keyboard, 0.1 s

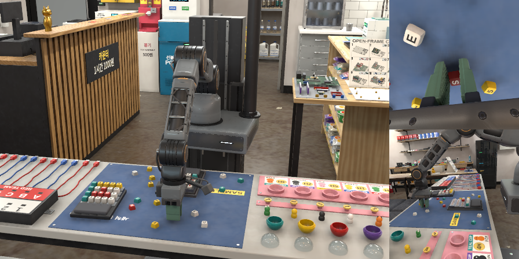R -56 633 1142, 0 100 0, -13 0 -99, 17. Base. Camera 651, 0 31 95, 100 0 0

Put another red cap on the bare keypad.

> d1 r10 w15 x4
